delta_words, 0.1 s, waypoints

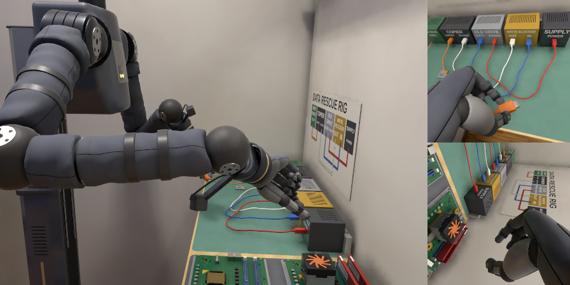R 168 255 581, 78 63 -4, 5 0 100, 16, tips 15 25 125, 15 69 126, 7 43 74, -10 40 66, -22 39 60. L -16 318 960, 7 91 -40, -87 -14 -47, 5, tips 17 -32 124, 16 -58 126, 7 -45 62, -11 -43 56, -22 -42 51. Base. Camera 466, 0 22 98, 100 -2 0

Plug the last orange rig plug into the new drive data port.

R right 0 tipaway 0 close 1t500501500i500500500m500500499r500500499l500500499 L left 22 up 16 away 94 tipaway 3 ccw 18 close 5t504470487i507531484m500500500r501500500l501501500 B500500500
